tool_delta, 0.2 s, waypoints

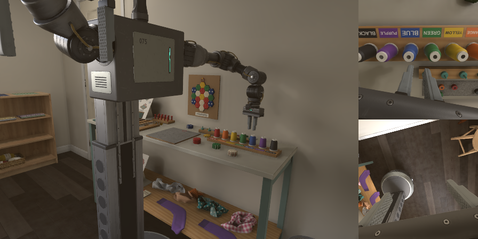R -147 -24 290, 0 100 0, -62 0 -79, 110. L 427 313 1216, 0 100 0, -61 0 79, 20. Base. Camera 1226, 0 22 98, 100 -2 0

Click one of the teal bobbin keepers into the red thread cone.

R500500500 L505560506500500480500 B500500500
